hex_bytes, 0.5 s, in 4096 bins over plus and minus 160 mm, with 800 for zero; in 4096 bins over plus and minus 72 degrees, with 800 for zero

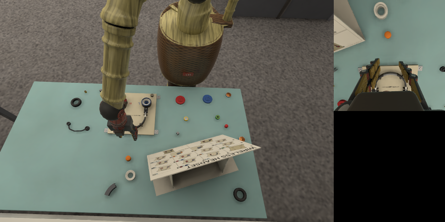R -176 802 286, 1 100 1, -100 1 2, 61. Base. Camera 887, 2 88 47, 100 -2 0

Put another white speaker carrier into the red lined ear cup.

D797FD7F37F87FD80E89C800800800
